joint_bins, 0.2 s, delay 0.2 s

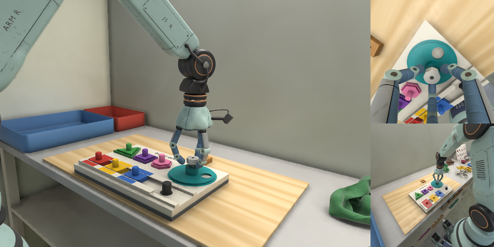R joints 21 16 108 6 46 144, 409 -163 865, 1 0 -100, -98 -19 -1, 40, tips 0 -28 147, 24 14 147, -24 14 147. Torso joints 164. Base. Camera -139 -562 1130, 76 60 -24, 62 -78 3

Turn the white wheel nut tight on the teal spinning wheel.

128 127 129 128 126 45 72 128 128 128 128 128 128 128 128 128 128 128 128 128
